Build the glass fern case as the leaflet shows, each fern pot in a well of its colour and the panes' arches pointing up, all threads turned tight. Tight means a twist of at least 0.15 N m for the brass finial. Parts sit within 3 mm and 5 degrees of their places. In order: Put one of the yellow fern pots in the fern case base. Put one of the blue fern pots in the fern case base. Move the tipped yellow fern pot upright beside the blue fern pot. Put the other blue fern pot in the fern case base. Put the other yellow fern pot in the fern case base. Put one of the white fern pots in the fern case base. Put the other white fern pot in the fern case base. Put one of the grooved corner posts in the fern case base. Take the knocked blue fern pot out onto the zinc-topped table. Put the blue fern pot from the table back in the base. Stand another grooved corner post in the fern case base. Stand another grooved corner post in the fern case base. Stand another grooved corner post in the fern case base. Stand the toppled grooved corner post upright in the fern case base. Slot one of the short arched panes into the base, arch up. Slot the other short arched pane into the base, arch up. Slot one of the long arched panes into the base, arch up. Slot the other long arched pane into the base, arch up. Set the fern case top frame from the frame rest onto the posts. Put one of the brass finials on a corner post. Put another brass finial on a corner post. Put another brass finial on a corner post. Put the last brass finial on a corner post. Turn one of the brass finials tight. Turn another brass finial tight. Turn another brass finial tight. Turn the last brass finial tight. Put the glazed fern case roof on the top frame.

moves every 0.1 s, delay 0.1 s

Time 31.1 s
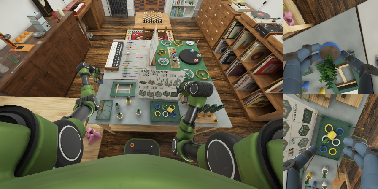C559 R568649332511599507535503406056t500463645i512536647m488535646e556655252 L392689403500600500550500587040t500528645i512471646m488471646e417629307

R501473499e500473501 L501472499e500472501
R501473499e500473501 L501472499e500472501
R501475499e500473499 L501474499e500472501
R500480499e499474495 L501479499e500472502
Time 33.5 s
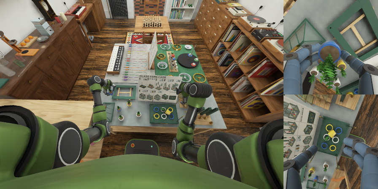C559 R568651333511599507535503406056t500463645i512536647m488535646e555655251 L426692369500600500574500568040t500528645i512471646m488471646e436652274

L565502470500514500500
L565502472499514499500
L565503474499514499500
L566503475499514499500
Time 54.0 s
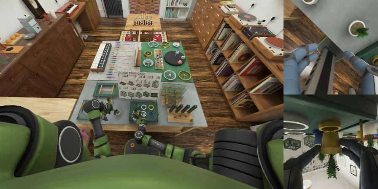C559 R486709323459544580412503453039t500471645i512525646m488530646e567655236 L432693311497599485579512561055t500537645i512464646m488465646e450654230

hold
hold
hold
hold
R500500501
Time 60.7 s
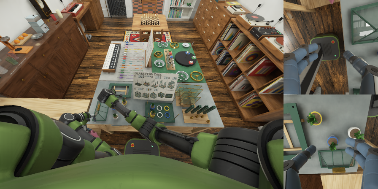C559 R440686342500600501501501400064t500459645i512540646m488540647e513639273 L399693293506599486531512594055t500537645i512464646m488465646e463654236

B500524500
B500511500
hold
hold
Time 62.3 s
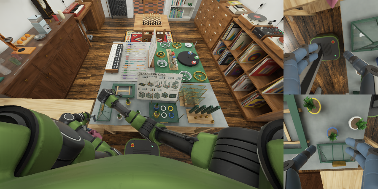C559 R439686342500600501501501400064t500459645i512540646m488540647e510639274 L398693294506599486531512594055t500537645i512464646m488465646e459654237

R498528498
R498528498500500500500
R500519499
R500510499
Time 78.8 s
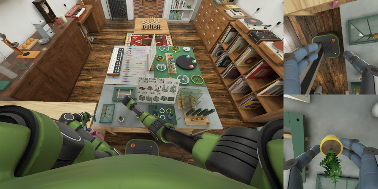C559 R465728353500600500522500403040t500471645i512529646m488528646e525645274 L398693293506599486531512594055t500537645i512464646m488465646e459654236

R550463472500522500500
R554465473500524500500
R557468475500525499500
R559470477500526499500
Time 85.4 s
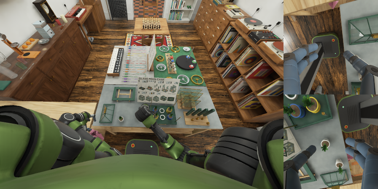C559 R501694315501600499482500402064t500459645i512540647m488539646e559656237 L398693294505599486531512594055t500537645i512464646m488465646e459654237

R463540533500485501500
R472544526501489501500
R484542516501494501500
R492535507501497501500
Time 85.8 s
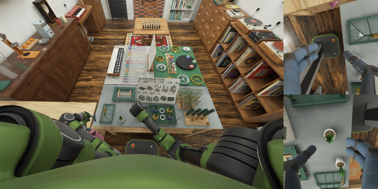C559 R489707326501600499499499400064t500459645i512540647m488539646e549656246 L398693294505599486531512594055t500537645i512464646m488465646e459654237

R498522502
hold
hold
hold
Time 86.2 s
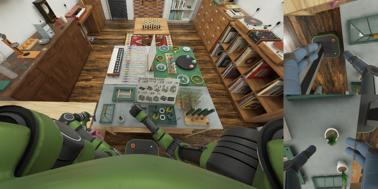C559 R488714327500600500500500400064t500459645i512540647m488539646e548656248 L398693294506599486531512594055t500537645i512464646m488465646e459654237

R501500499
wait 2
R501508498
R501517497
R502529496
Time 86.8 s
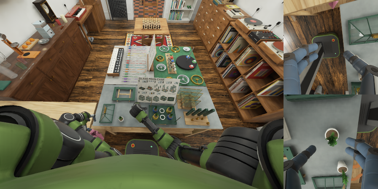C559 R488715327500600500500500400064t500459645i512540647m488539646e548656248 L398693294506599486531512594055t500537645i512464646m488465646e459654237

R501537497
R501540498
R500538498
R501531499
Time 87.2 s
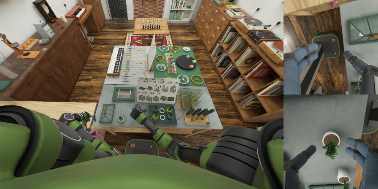C559 R488727327500600500500500400064t500459645i512540647m488539646e547656248 L398693294505599486531512594055t500537645i512464646m488465646e459654237

R501524498
R501514499
hold
hold
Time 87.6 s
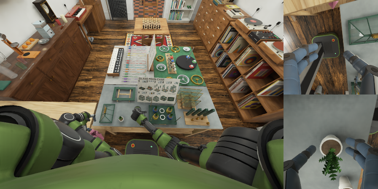C559 R488735326500600500500500400064t500459645i512540647m488539646e546655250 L398693294506599486531512594055t500537645i512464646m488465646e459654237

hold
Rt500504500i500496500m500496500
Rt500512500i500488500m500488500
Ri500488500
R501500499t500512500i500488500m500488500
Rt500502500i500498500m500499500
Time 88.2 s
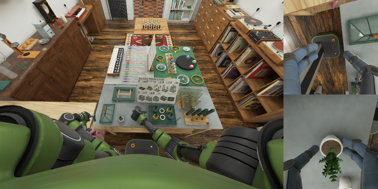C559 R488735327500600500500500400047t500468645i512532647m488531647e546655250 L398693294506599486531512594055t500537645i512464646m488465646e459654237

Rt500504499i500497499m500497499
Rt500508497i500494498m500494498
Rt500510497i500492498m500492498
Rt500511497i500491498m500492498
Rt500510498
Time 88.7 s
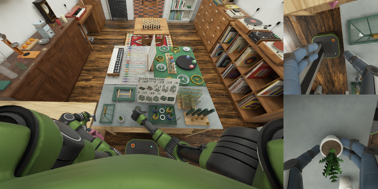C559 R488735327500600500500500400040t500471645i512529646m488528646e546655250 L398693294506599486531512594055t500537645i512464646m488465646e459654237

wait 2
R501491499
R503481499
R510468501500502500500
R520459503500505500500
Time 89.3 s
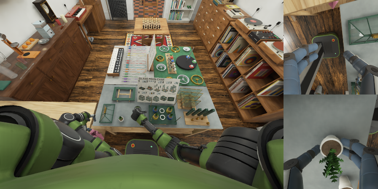C559 R488734327500600500500500400040t500472645i512529646m488528646e547655249 L398693294506599486531512594055t500537645i512464646m488465646e459654237

R532453506500508500500
R541450508500510500500
R549451510500512500500
R554453511500514500500
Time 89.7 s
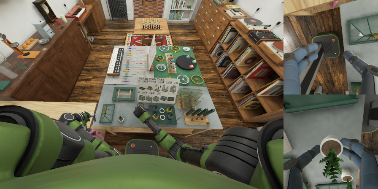C559 R497719329500600500493500400040t500472645i512529646m488528646e551656245 L398693294506599486531512594055t500537645i512464646m488465646e459654237

R557457512500515500500
R560460512500515499500
R562465513500515499500
R565471513500516499500
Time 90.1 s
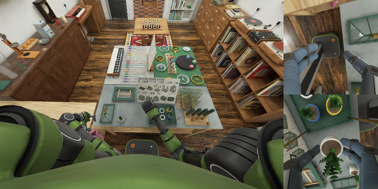C559 R515704333499600500477500403040t500472645i512529646m488528646e554656241 L398693294506599486531512594055t500537645i512464646m488465646e459654237

R567482514500517499500
R567495514500517499500
R560516512500515499500
R550536510500513499500
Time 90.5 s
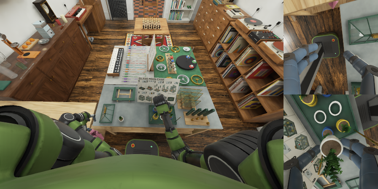C559 R536697338499600500459500409040t500472645i512529646m488528646e554656240 L398693294506599486531512594055t500537645i512464646m488465646e459654237

R535551506500509499500
R521555504500506499500
R509548501
R504537500
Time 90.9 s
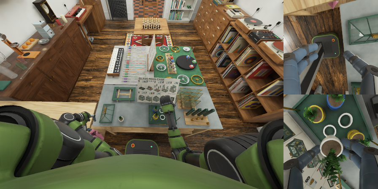C559 R550710341499600499449499414040t500472645i512529646m488528646e554656240 L398693294505599486531512594055t500537645i512464646m488465646e459654237

R501522499
hold
hold
hold
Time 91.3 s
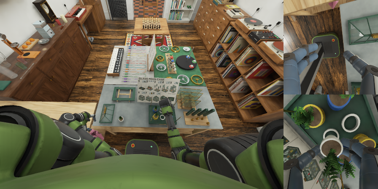C559 R551720341500600499448499415040t500472645i512529646m488528646e554656241 L398693294505599486531512594055t500537645i512464646m488465646e459654237

hold
R501507499
R501514498
R501519498499500500500
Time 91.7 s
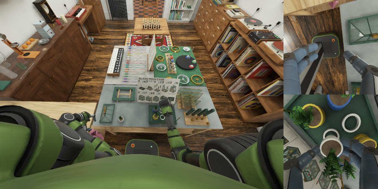C559 R551721341500600500448500415040t500472645i512529646m488528646e554656241 L398693294505599486531512594055t500537645i512464646m488465646e459654237

R501518498
R501516499
R501513499
R500508499
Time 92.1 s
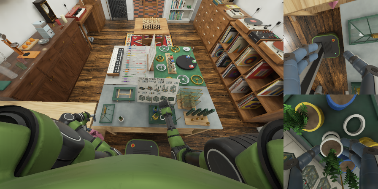C559 R551727341500600499448499415040t500472645i512529646m488528646e553656242 L398693294505599486531512594055t500537645i512464646m488465646e459654237

R500504498
hold
hold
R500499499t500507499i500493499m500494499
Rt500502500i500498500m500498500
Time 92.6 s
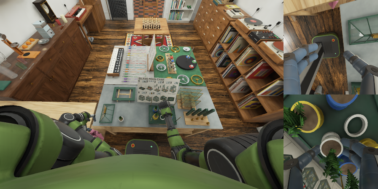C559 R551729341500600499448499415040t500471645i512529646m488528646e553656242 L398693294505599486531512594055t500537645i512464646m488465646e459654237

Rt500499500i500501500m500501500
Rt500498500i500502500m500502500
Rt500497500i500503500m500503500
R500498499t500496500i500504500m500504500
R500490499t500491500i500509500m500509500
R500481499
R500466499t500493500
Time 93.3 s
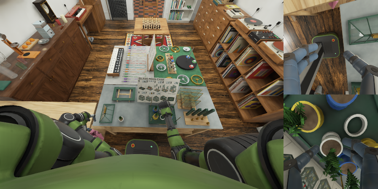C559 R551729341500600499448499415051t500466645i512534647m488533646e553656242 L398693294505599486531512594055t500537645i512464646m488465646e459654237

R499454499m500503500
R494443498500499500500
R486438496500497500500i500501500
R470443492500493500500
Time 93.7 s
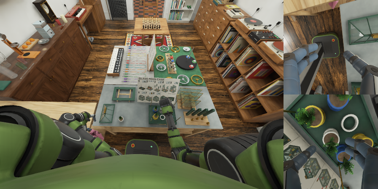C559 R551718341500600499448499415063t500459645i512539647m488539646e554656241 L398693294505599486531512594055t500537645i512464646m488465646e459654237

R455453489500490500500
R442468487499487500500
R434479486499485500500
R430489485500484500500
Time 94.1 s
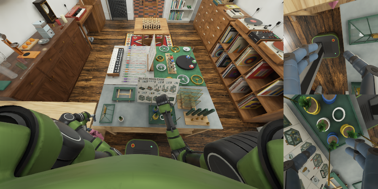C559 R541700338500600500455500411064t500459645i512540647m488539646e554656240 L398693294505599486531512594055t500537645i512464646m488465646e459654237

R429495484500484501500
R429500484500484501500
R429503484500484501500
R428506484500484501500
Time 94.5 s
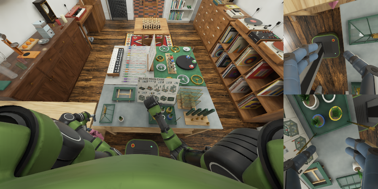C559 R515696333501600500473500404064t500459645i512540647m488539646e553656243 L398693294505599486531512594055t500537645i512464646m488465646e459654237

R428507485500484501500
R428509485500484501500
R429510485500484501500
R429512485500485501500
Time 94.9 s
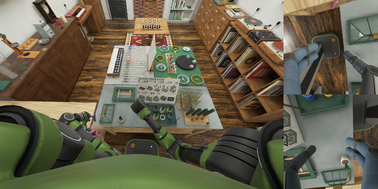C559 R491698328501600500491500400064t500459645i512540647m488539646e548656248 L398693294505599486531512594055t500537645i512464646m488465646e459654237

R430514484500485501500
R431516484500485501500
R432517485500484501500
R435519486500485501500
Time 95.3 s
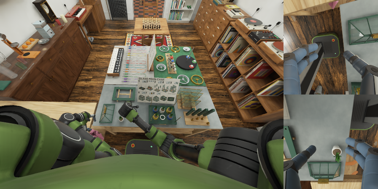C559 R471702324501600500507500400064t500459645i512540647m488539646e538654254 L398693294505599486531512594055t500537645i512464646m488465646e459654237

R442521487500487502500
R458524490500491502500
R476524493500494501500
R491518497
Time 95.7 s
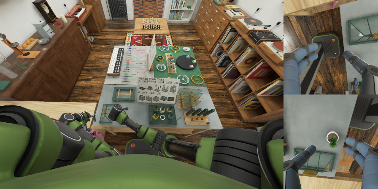C559 R448709319501600500524500403064t500459645i512540647m488539646e527650258 L398693294506599486531512594055t500537645i512464646m488465646e459654237

R499509498500499501500
hold
R501500499
hold
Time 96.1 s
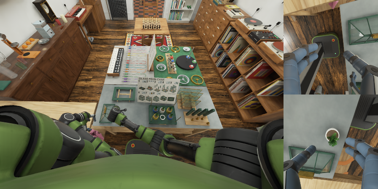C559 R446714319500600500527500404064t500459645i512540647m488539646e525650259 L398693294505599486531512594055t500537645i512464646m488465646e459654237

hold
R501507497
R502516496
R502529495
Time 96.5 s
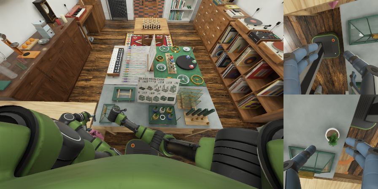C559 R445715319500600500526500404064t500459645i512540647m488539646e525650259 L398693294506599486531512594055t500537645i512464646m488465646e459654237

R502537497
R501540498
R501538499
R501531499
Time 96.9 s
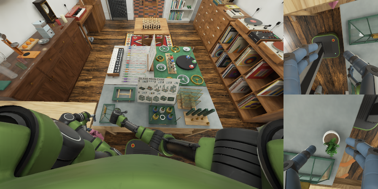C559 R445726318500600500527500404064t500459645i512540647m488539646e523649259 L398693294506599486531512594055t500537645i512464646m488465646e459654237

R501524498
R501513499
hold
R501501499
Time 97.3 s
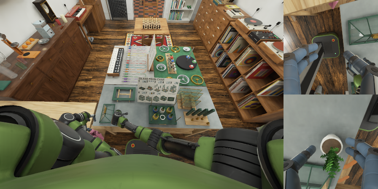C559 R446735318500600500526500404064t500459645i512540647m488539646e521648261 L398693294506599486531512594055t500537645i512464646m488465646e459654237

hold
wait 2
Rt500508500i500492500m500492500
Rt500512500i500488500m500488500
Rt500512500i500488500m500488500
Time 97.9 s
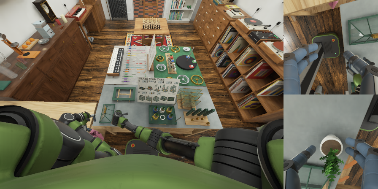C559 R446735318500600500526500404062t500460645i512539647m488538646e520648261 L398693294506599486531512594055t500537645i512464646m488465646e459654237

Rt500512500i500488500m500489500
Rt500502500i500498500m500499500
Rt500505499i500496499m500497499
Rt500509497i500493497m500494498
hold
Rt500511497i500490498m500491498
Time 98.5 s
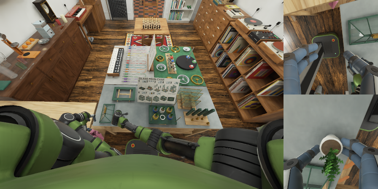C559 R446735318500600500526500404042t500470645i512529647m488529647e520648261 L398693294506599486531512594055t500537645i512464646m488465646e459654237

R501499499
hold
hold
R503492500
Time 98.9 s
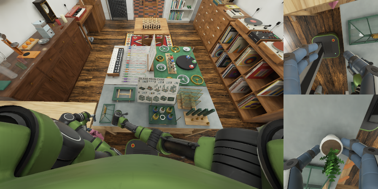C559 R446735318500600500526500404040t500471645i512529647m488528646e521648261 L398693294506599486531512594055t500537645i512464646m488465646e459654237

R506484503500502500500
R516474508500505500500
R526468514500508500500
R539463519500511500500
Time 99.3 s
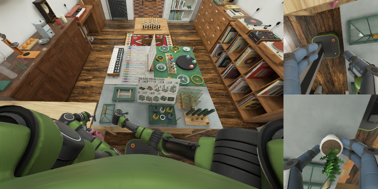C559 R447731319500600500525500403040t500471645i512529647m488528646e523649260 L398693294506599486531512594055t500537645i512464646m488465646e459654237

R548461521500514500500
R554460521500516500500
R556460519500517500500
R558460517500517499500
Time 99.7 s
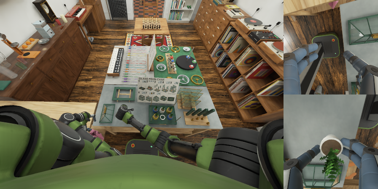C559 R461719326499600500510500401040t500471645i512529647m488528646e533652257 L398693294506599486531512594055t500537645i512464646m488465646e459654237

R560461515500517499500
R561462513500518499500
R562464510500518499500
R563466507500519499500
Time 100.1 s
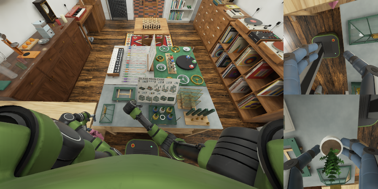C559 R480706331499600500491500400040t500471645i512529647m488528646e542654254 L398693294506599486531512594055t500537645i512464646m488465646e459654237

R565467504500519499500
R566469502500520499500
R567472499500520499500
R569477495500520499500
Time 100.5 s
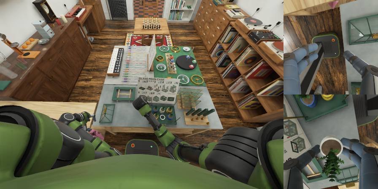C559 R501695333499600500469500405040t500471645i512529647m488528646e548655249 L398693294506599486531512594055t500537645i512464646m488465646e459654237

R570482492500520499500
R570490488500520499500
R569499485500520499500
R565513482500519499500
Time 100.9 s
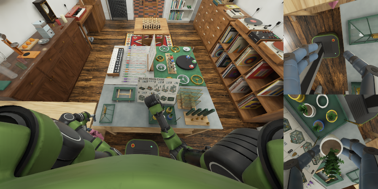C559 R524688332499600500449500414040t500471645i512529647m488528646e553656242 L398693294506599486531512594055t500537645i512464646m488465646e459654237

R559528480500518499500
R548544481500514499500
R536555484500511499500
R523560489
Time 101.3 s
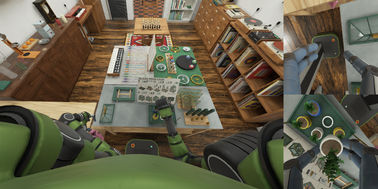C559 R542694327499600500433499425040t500471645i512529647m488528646e556655232 L398693294506599486531512594055t500537645i512464646m488465646e459654237

R514558493500504499500
R507548496
R503536497
R501521498
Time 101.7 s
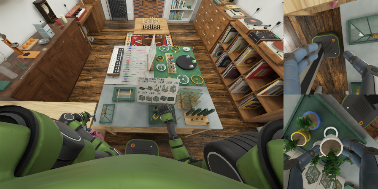C559 R550715323500600499428499431040t500471645i512529647m488528646e557655228 L398693294505599486531512594055t500537645i512464646m488465646e459654237

R500510499
hold
hold
hold
